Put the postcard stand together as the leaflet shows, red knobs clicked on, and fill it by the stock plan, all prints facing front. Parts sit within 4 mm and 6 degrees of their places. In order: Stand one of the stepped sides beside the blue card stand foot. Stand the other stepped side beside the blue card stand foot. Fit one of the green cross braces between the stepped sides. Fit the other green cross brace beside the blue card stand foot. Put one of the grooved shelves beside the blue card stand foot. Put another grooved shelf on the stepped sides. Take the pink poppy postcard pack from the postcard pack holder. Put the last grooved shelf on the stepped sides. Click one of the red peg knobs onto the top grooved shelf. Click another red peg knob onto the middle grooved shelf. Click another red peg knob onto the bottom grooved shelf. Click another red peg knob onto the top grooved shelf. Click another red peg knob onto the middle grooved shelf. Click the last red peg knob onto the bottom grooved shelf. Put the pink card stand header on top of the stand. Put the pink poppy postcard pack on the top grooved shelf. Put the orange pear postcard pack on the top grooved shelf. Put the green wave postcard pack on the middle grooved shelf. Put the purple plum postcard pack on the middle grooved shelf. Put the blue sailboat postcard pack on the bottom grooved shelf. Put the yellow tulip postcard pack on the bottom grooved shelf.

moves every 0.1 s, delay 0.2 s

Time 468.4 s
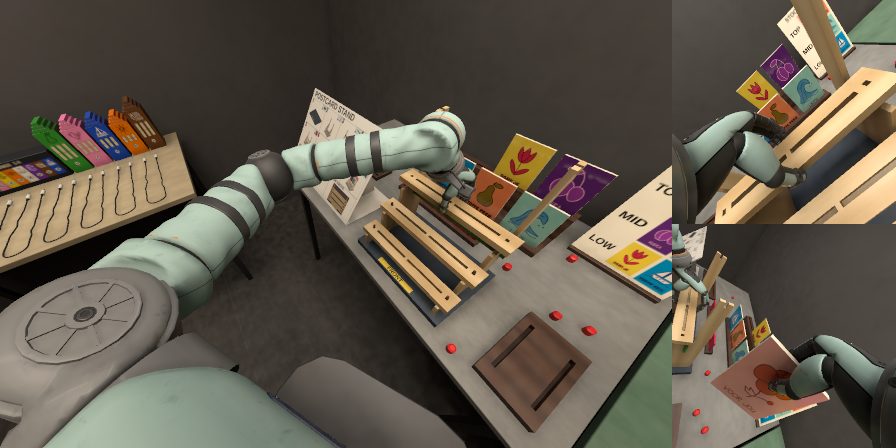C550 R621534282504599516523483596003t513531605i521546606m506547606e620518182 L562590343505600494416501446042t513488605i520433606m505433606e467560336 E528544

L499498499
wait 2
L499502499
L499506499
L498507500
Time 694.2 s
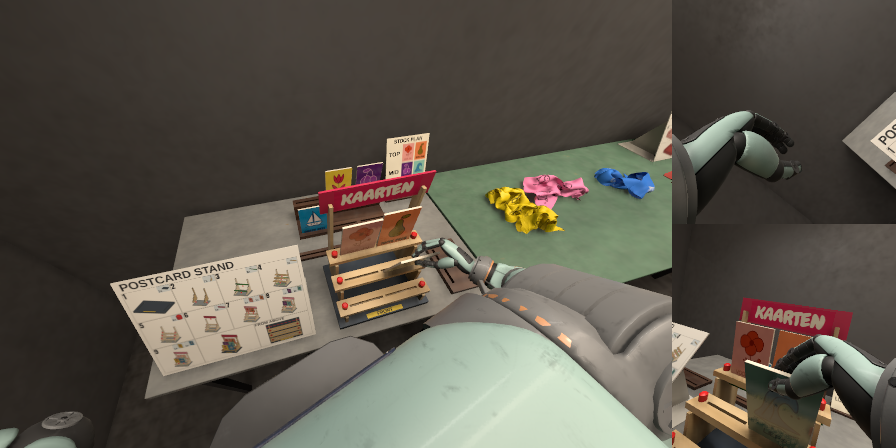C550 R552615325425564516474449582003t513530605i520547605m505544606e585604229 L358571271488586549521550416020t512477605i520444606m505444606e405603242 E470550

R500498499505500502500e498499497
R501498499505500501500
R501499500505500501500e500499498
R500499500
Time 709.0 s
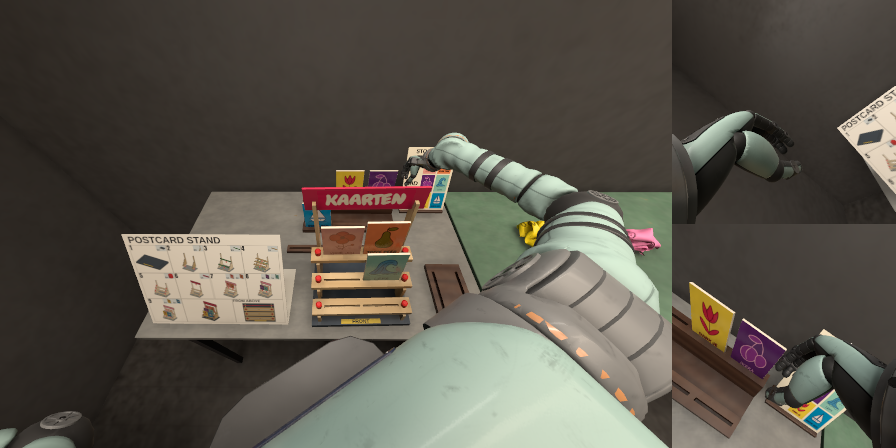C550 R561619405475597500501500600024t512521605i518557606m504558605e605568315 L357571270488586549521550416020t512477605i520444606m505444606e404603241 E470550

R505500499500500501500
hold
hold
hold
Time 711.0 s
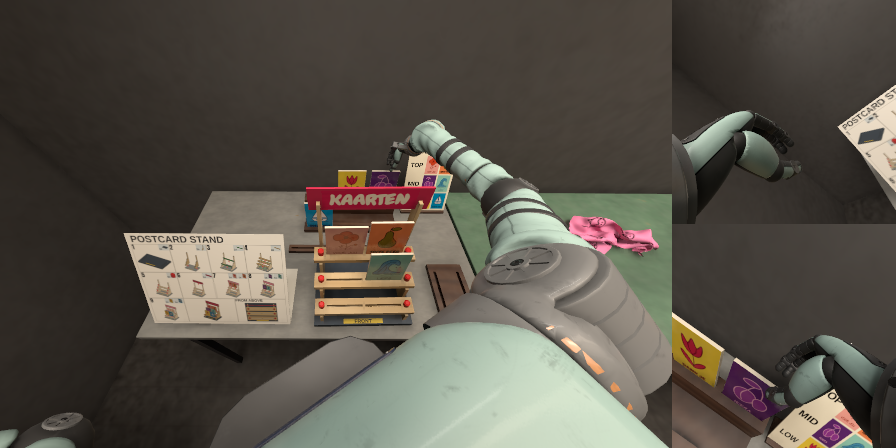C550 R552619424474597500501500600024t512521605i518557606m504558605e586573331 L358571271488587549521550416020t512477605i520444606m505444606e405603242 E470550

hold
hold
R501497498
R501497497
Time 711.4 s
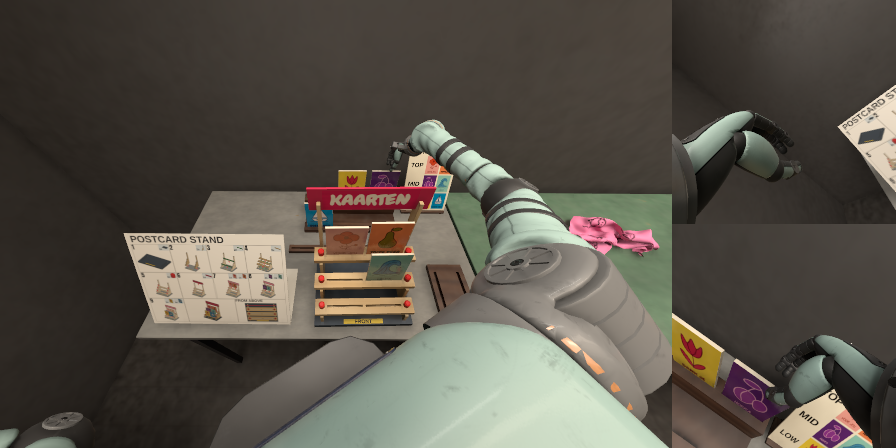C550 R552619424474597500501500600024t512521605i518557606m504558605e586573330 L358571271488587549521550416020t512477605i520444606m505444606e405603241 E470550

hold
L500499499
R500498499
hold
hold
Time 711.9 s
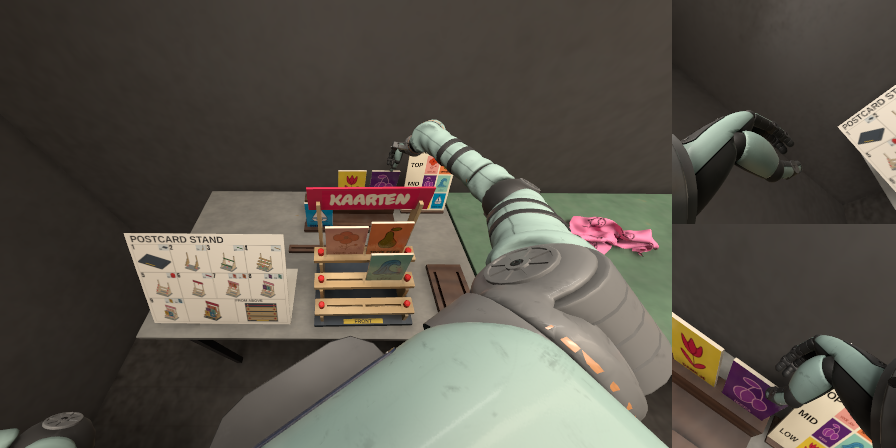C550 R553619424474597500501500600024t512521605i518557606m504558605e586573330 L358571271488587549521550416020t512477605i520444606m505444606e405603241 E470550

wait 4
R498509499501500500500t501502500i502499500m502499500
R496519499t501506499i502497499
R494521500501500500500t501503500i502497500
R494521500t501503500i501498500
R494520499t501505498i500497499m500497499
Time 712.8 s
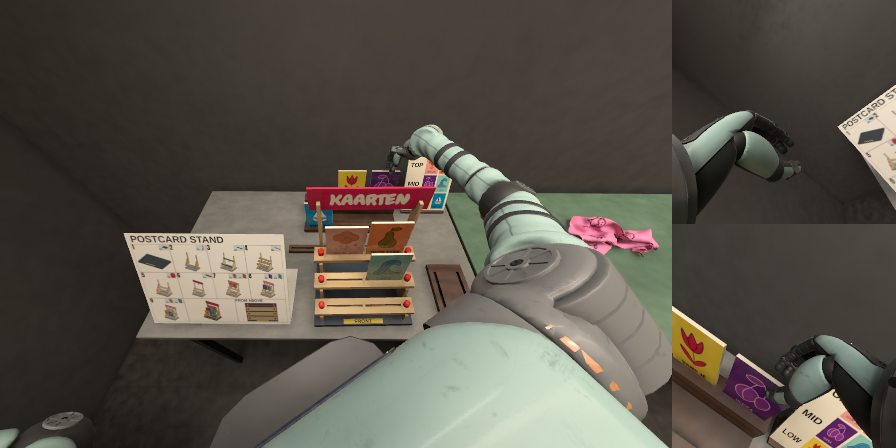C550 R551625424474597501501500600020t512524604i519556605m505557605e584576330 L358571271488587549521550416020t512477605i520444606m505444606e405603241 E470550

R495516498t500501500i500499500m500499500
R497509498t500499500i500501500m500498500
hold
Ri500501500
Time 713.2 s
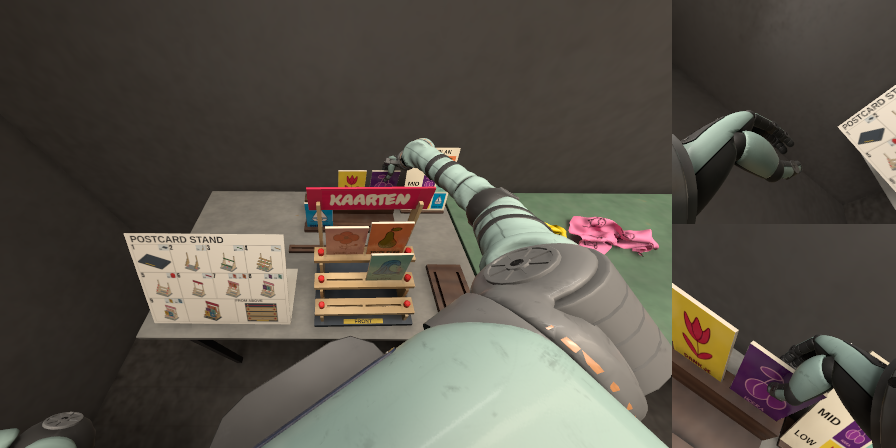C550 R549634424474597501501499600015t513527604i520553605m505555605e580580330 L359571271488587549521550416020t512477605i520444606m505444606e405603241 E470550

hold
Rt500502500i500497500m500498500
Rt500504500i500495500m500496500
Rm500496500
Rt500504500i500495500m500496500
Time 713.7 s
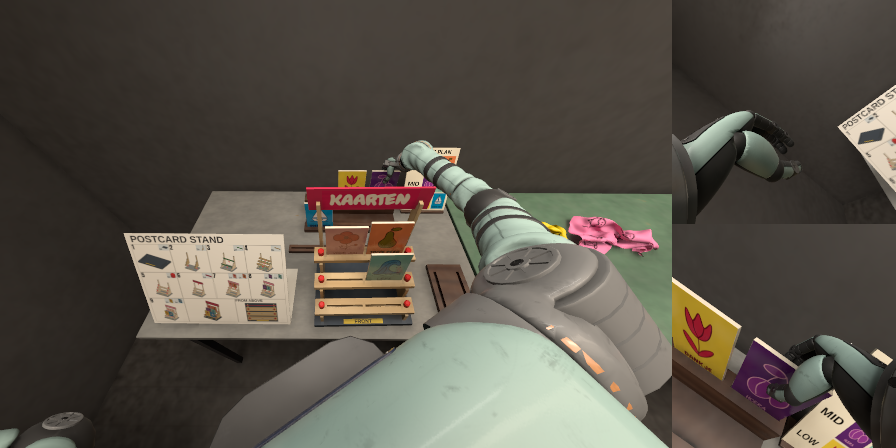C550 R549634424474597501501499600014t513526604i520553605m506553605e580580330 L358571271488587549521550416020t512477605i520444606m505444606e405603241 E470550

Rt500504500i500495500m500496500
Ri500495500m500496500
Rt500504500i500494500m500495500
Rt500499500i500499500m500495500
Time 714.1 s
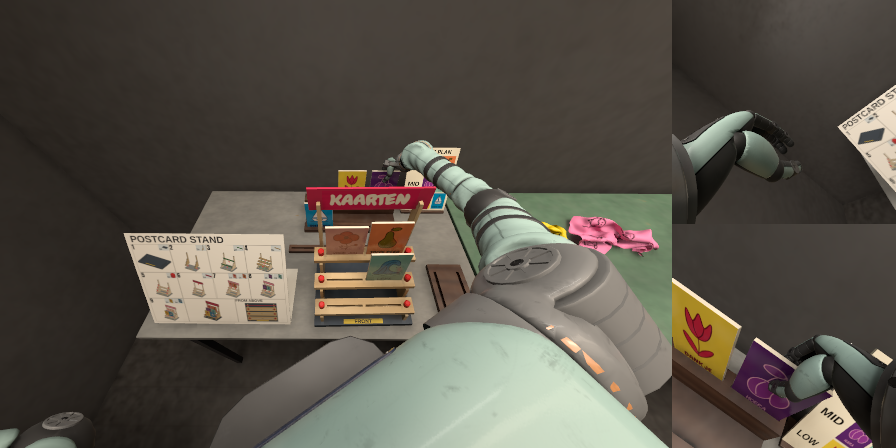C550 R549634424474597501501499600005t513530604i520547606m506548605e580580330 L359571271488587549521550416020t512477605i520444606m505444606e405603241 E470550

Rm500495500
Rt500504499i499497499m500500499
R500498499
R500493499t500506499
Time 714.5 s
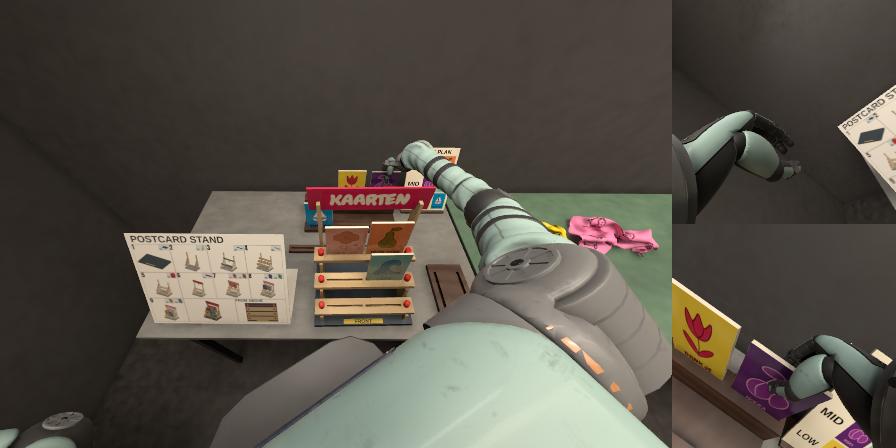C550 R549634424474597501501499600004t513528605i520546606m506545606e580580330 L358571271488587549521550416020t512477605i520444606m505444606e405603241 E470550

R500488499t500504499
R500483499
R500480498
R501480498
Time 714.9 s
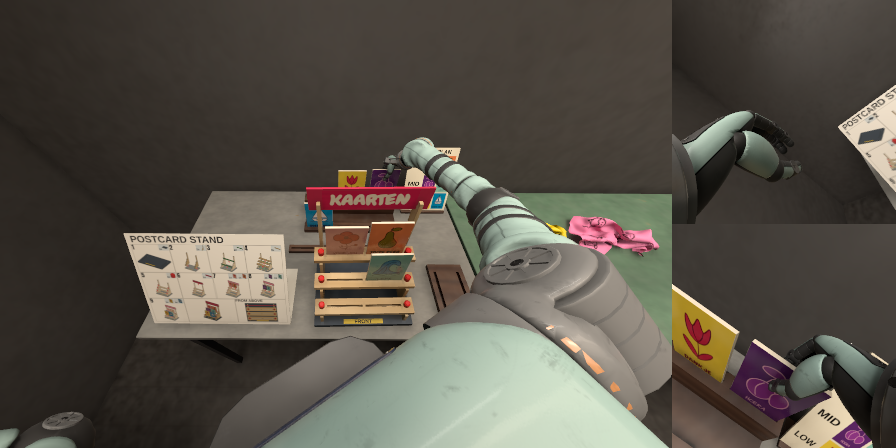C550 R549630424474597501501499600003t513530605i520545606m506547605e582578330 L359571271488587549521550416020t512477605i520444606m505444606e405603241 E470550

R500482498
R500488499
R500495499
hold
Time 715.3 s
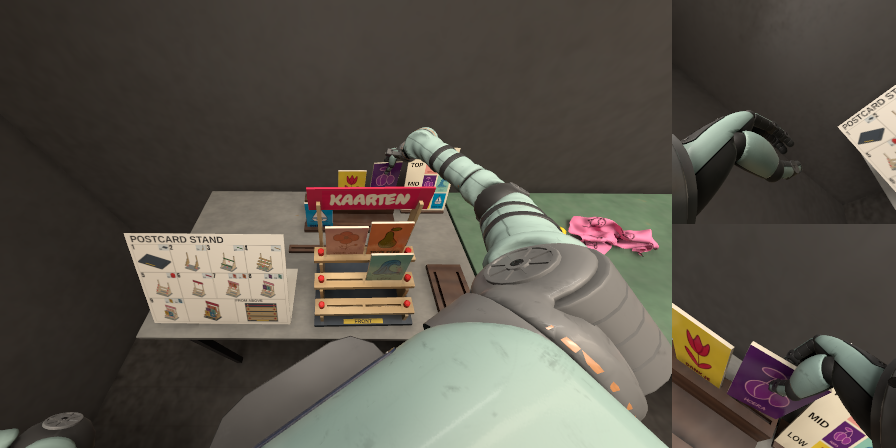C550 R549623424474597501501499600003t512530605i520545606m506547605e584576331 L358571271488587549521550416020t512477605i520444606m505444606e405603241 E470550

hold
hold
hold
R499498499
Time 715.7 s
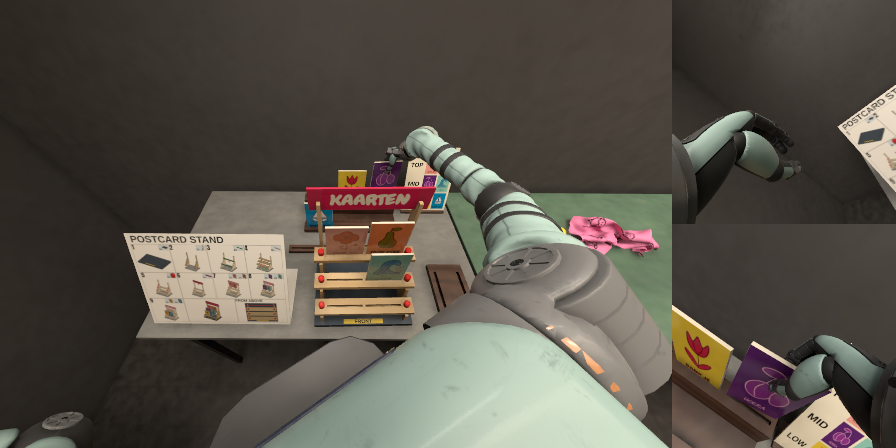C550 R549623424474597501501499600003t512530605i520545606m506547605e584576330 L359571271488587549521550416020t512477605i520444606m505444606e405603241 E470550

hold
hold
hold
R503485496500500499500
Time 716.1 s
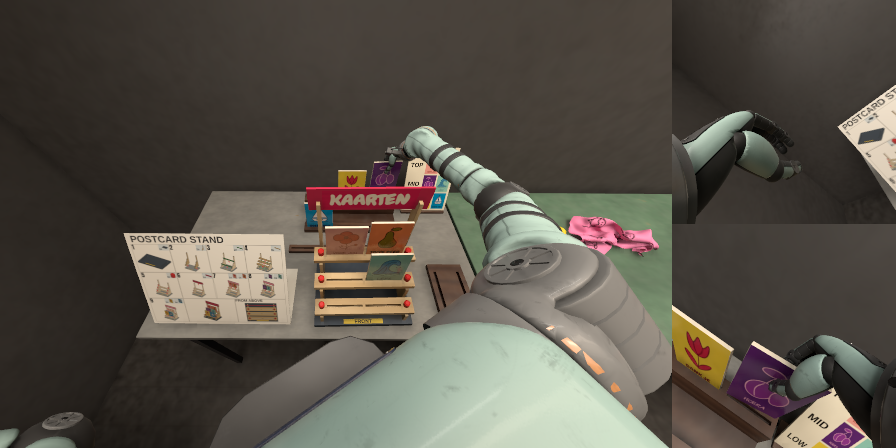C550 R549623424474597501501499600003t512530605i520545606m506547605e584576331 L358571271488587549521550416020t512477605i520444606m505444606e405603241 E470550

R506471493500500498500
R506460493500500498500
R504453495t502504499
R500452499
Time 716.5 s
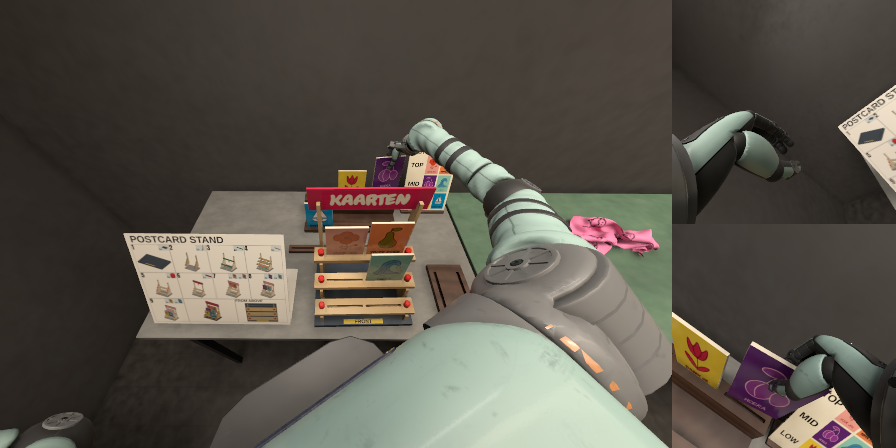C550 R551613423476597501501499600003t512530605i520545606m506547605e588571330 L359571271488587549521550416020t512477605i520444606m505444606e405603241 E470550

R496455503
R494462504500500502500
R494472503
R497484501500500502500
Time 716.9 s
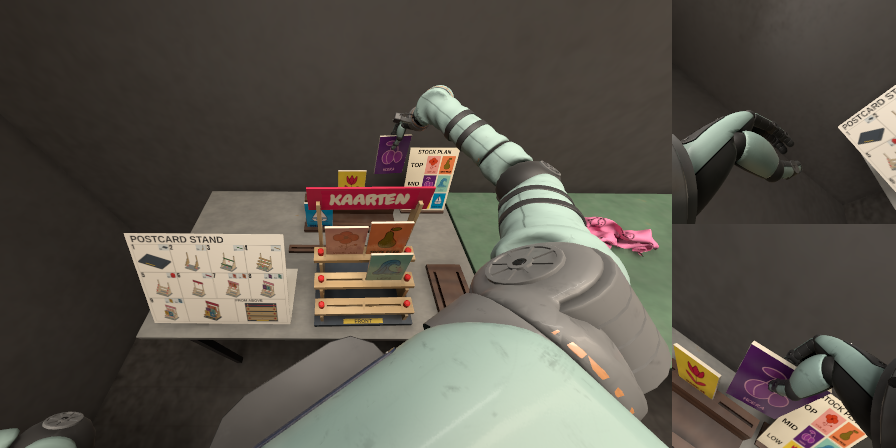C550 R550594424475597501501499600003t513530605i520545606m506547605e589563332 L358571271488587549521550416020t512477605i520444606m505444606e405603242 E470550

hold
hold
hold
hold
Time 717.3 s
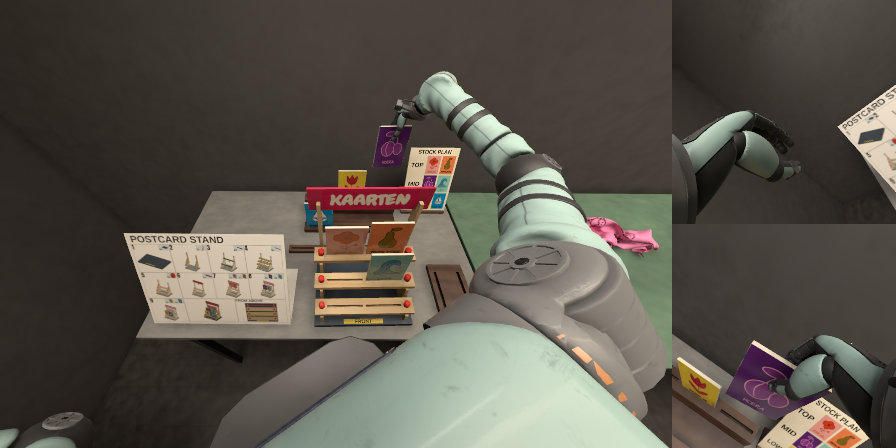C550 R549591424474596501501499600003t513530605i520545606m506547605e588561333 L359571271488587549521550416020t512477605i520444606m505444606e405603241 E470550

B501505495
B504514487
B508525478
R494496497501500499500 B511534470
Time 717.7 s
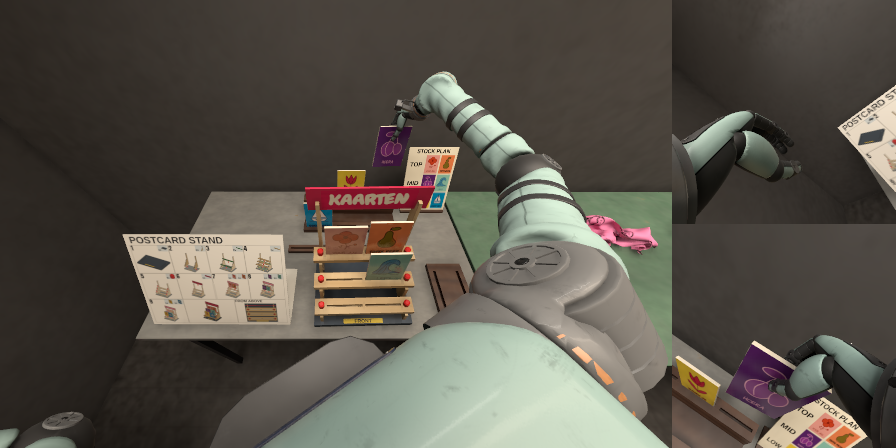C550 R548592424473596501501500600003t513530605i520545606m506547605e586561332 L358570270488587549521550416020t512477605i520444606m505444606e403603241 E470550

B514543462
R495496497 B517550455
B519555450
B520558447
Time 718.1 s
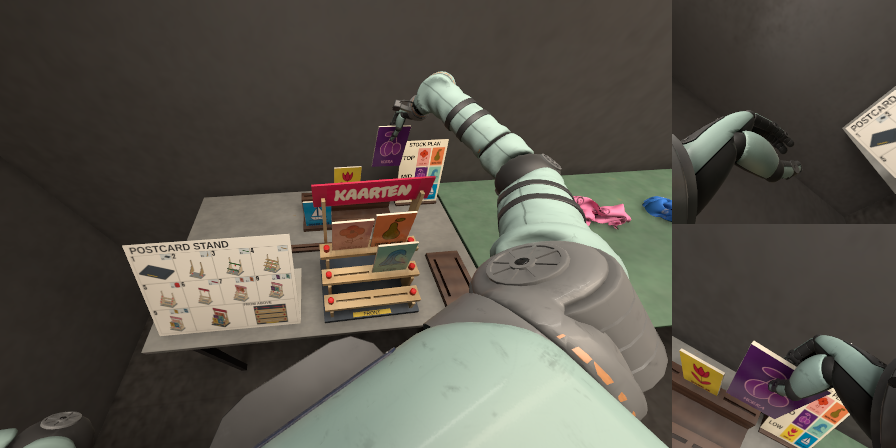C550 R548591424474597502501499600003t513530605i520545606m506547605e587561333 L357571270488586549521550416020t512477605i520444606m505444606e404603242 E470550

B521561445
B521561444
B521561445
B520558448
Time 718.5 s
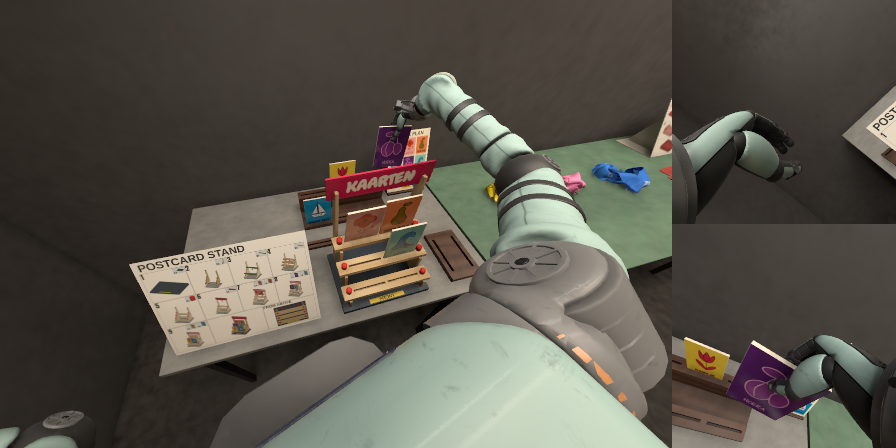C550 R549591425474597501501499600003t513530605i520545606m506547605e588562333 L358571271488587549521550416020t512477605i520444606m505444606e405603242 E470550

B519554452
B516547457
B513540463
B510532471
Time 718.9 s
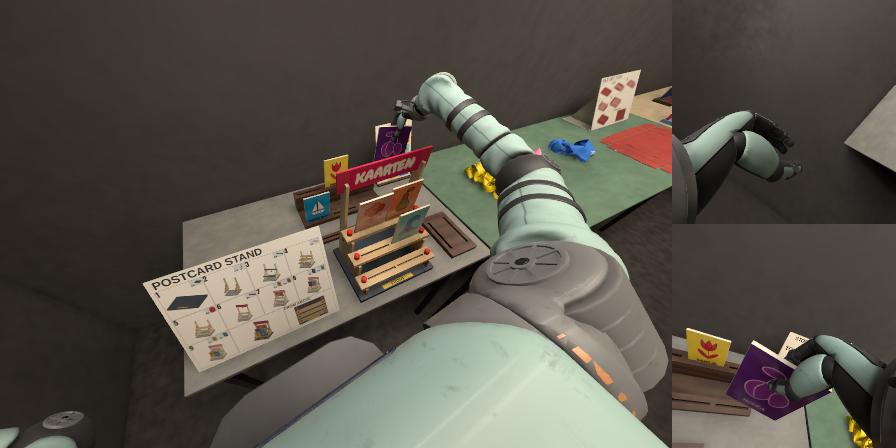C550 R549590425475597502501499600003t513530605i520545606m506547605e590562334 L359572271488587549521550416020t512477605i520444606m505444606e407603242 E470550

B507522480
B504512490
hold
hold
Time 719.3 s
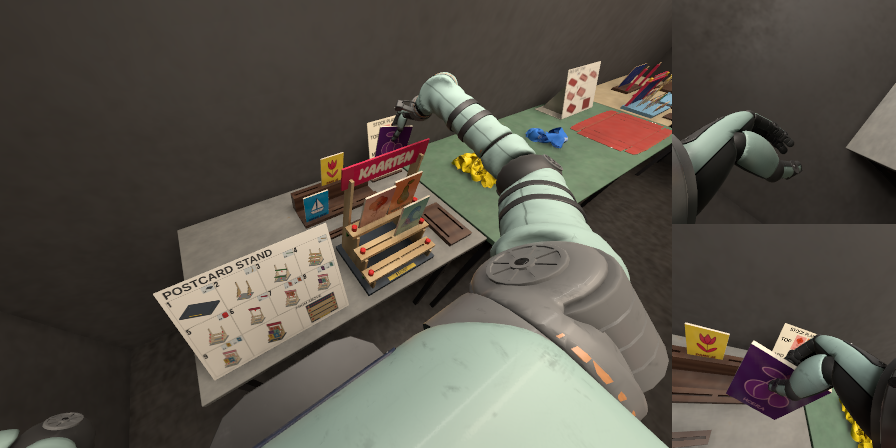C550 R550591425474597502501499600003t513530605i520545606m506547605e590562333 L359571271488587549521550416020t512477605i520444606m505444606e407603242 E470550

hold
hold
hold
hold
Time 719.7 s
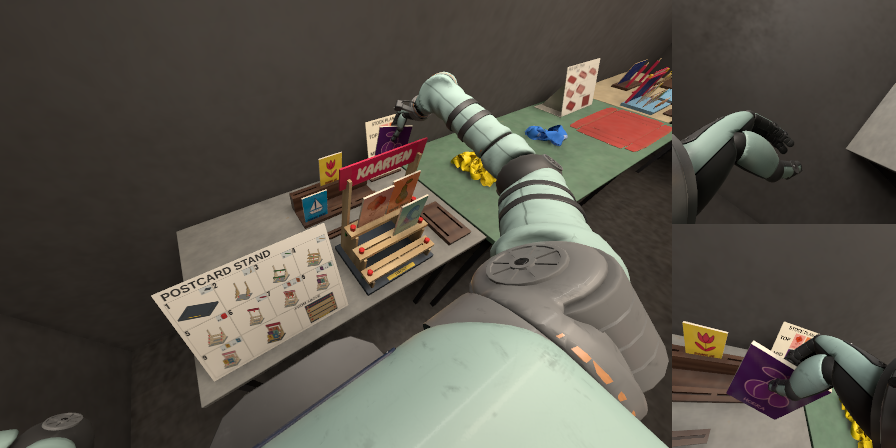C550 R549591424474597501501499600003t513530605i520545606m506547605e588561333 L358571270488587549521550416020t512477605i520444606m505444606e404603241 E470550

hold
hold
hold
R501482498497498500500
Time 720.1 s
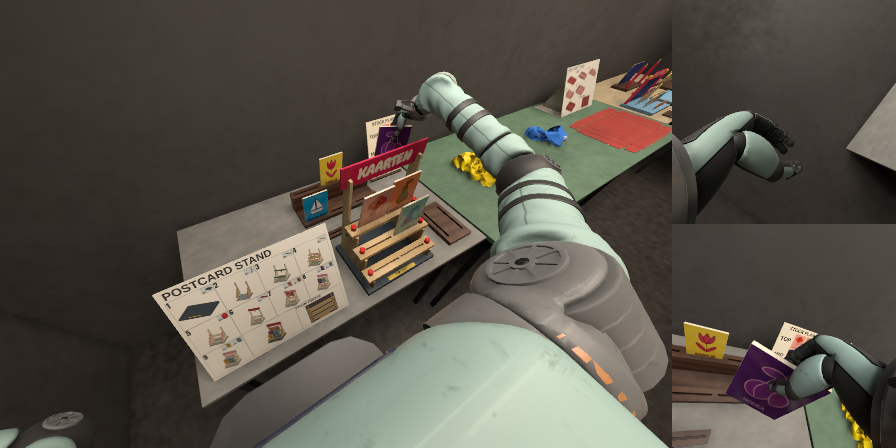C550 R549591424474597501501499600003t513530605i520545606m506547605e589562333 L359571271488587549521550416020t512477605i520444606m505444606e406603241 E470550

R499465497495496501500
R496454494493495501500
R495448491492494502500
R493446486492493502500
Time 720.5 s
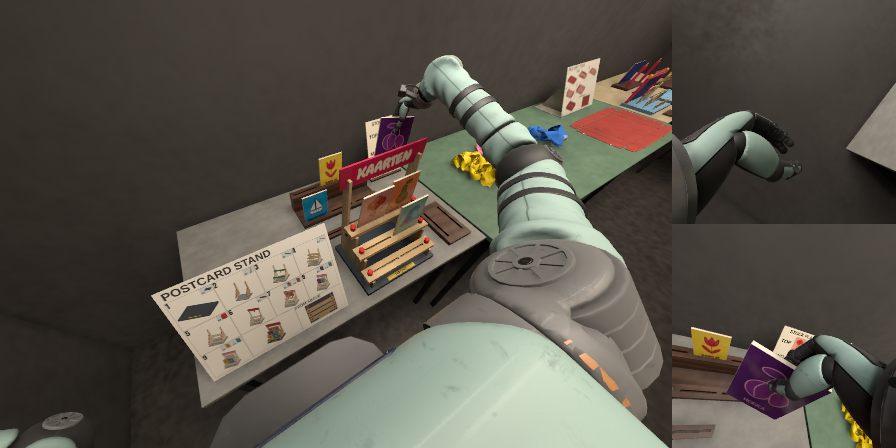C550 R548579423473596493496506600003t513530605i520545606m506547605e585555336 L358571271488587549521550416020t512477605i520444606m505444606e405603241 E470550

R492447480492493502500
R492451473492493503500
R492456467493493503500
R493465460494493504500
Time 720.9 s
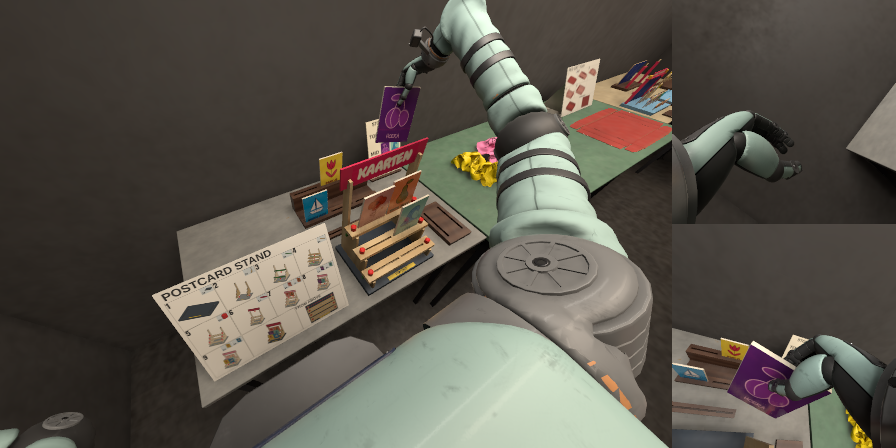C550 R545556415471593479485518597003t513530605i520545606m506547605e582543338 L359571271488587549521550416020t512477605i520444606m505444606e406603241 E470550

R493475454495493505500
R495488449496494505500
R498500446498494505500
R501512447500495505500
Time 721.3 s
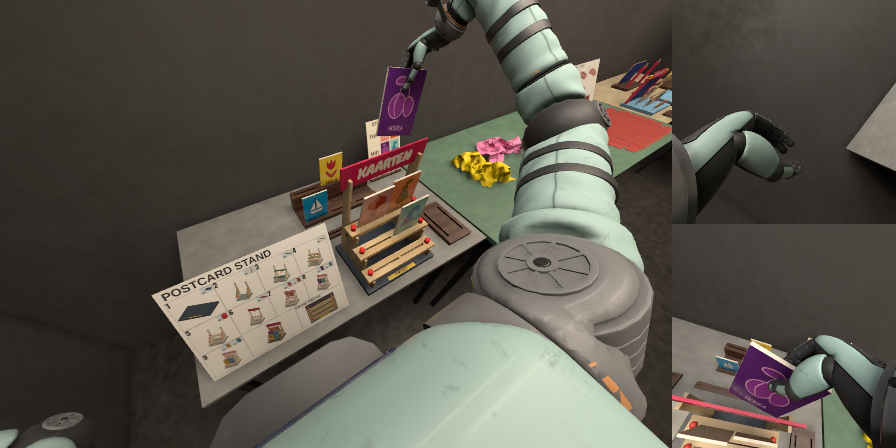C550 R542545396468590470474522594003t513530605i520545606m506547605e593539331 L359571271488587549521550416020t512477605i520444606m505444606e405603241 E470550

R502521450501496505500e539507461
R502528453503496504500e530529469
R503534455505496504500e524547470
R506537459506497504500e521552467 Le501499501
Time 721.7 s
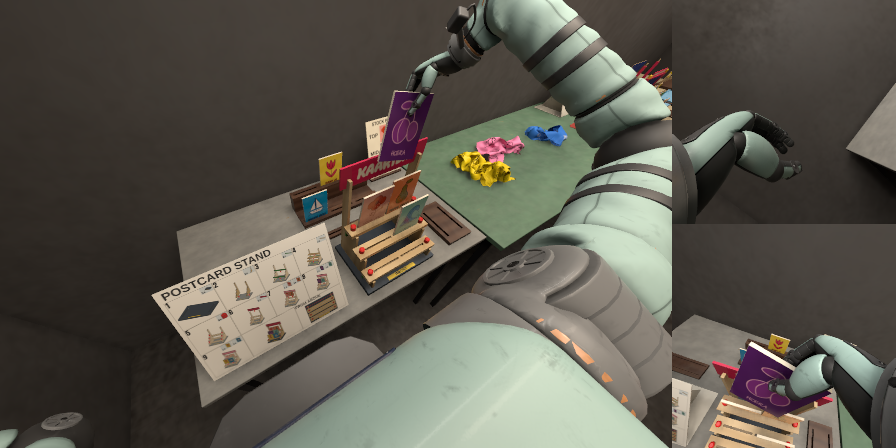C550 R542554374464589471467517593003t513530605i520545606m506547605e609544316 L358571271488586549521550416020t512477605i520444606m505444606e405603242 E470550

R507540462507498503500e515556464
R507544464509499503500e507564460
R506544467511499503500e499565455
R504547471512499502500e489566450
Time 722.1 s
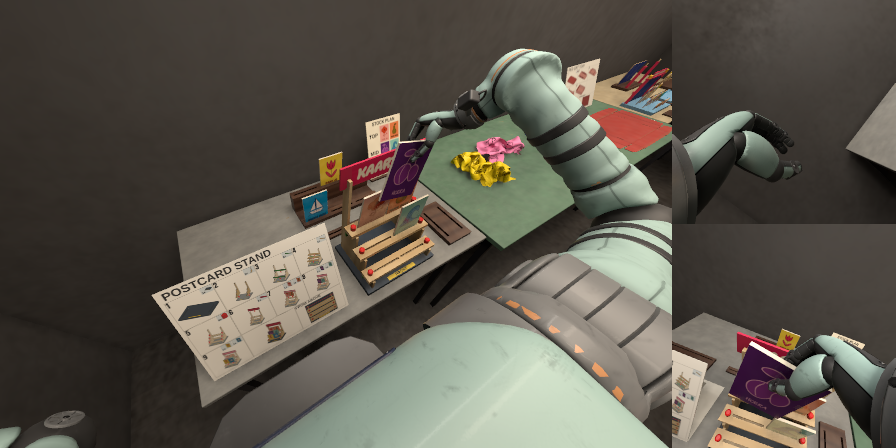C550 R544572358460590481464503593003t513530605i520545606m506547605e615570300 L358571271488587549521550416020t512477605i520444606m505444606e405603242 E470550

R502549476514499502500e476567445
R500550482515500502500e462565440
R499551488516500501500e449559439
R497551494516500501500
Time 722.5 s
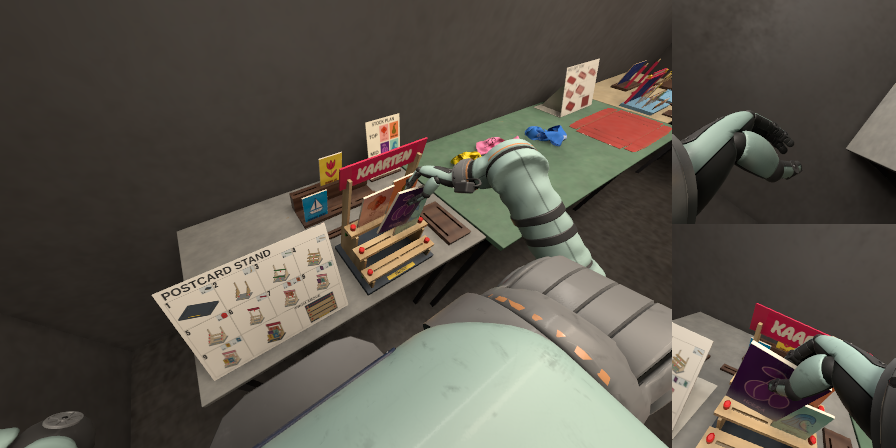C550 R545595349457590501463482591003t513530605i520545606m506547605e604601276 L358571271488587549521550416020t512477605i520444606m505444606e405603242 E470550

R495549499516501501500
R495540501513501500500e458518464
R496528503510501499500e480506478
R499515502e494500489
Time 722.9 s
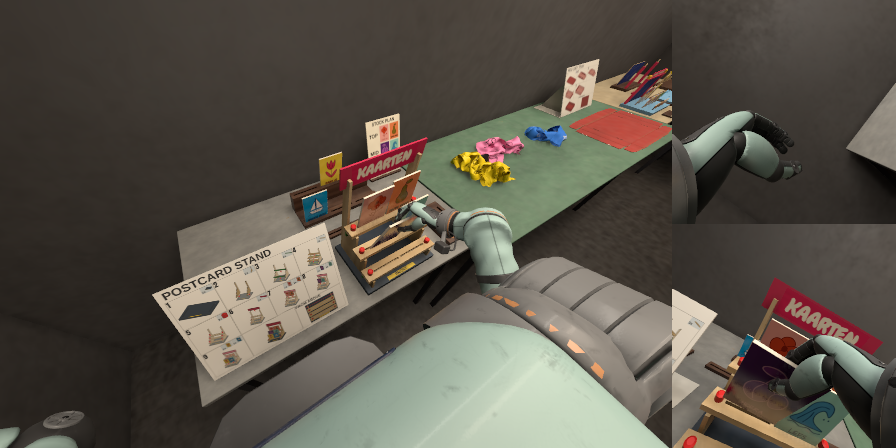C550 R544616349456587522465461585003t513530605i520545606m506547605e581616254 L358571271488587549521550416020t512477605i520444606m505444606e406603242 E470550

R501504501502500500500e499499497
R501499500
hold
hold
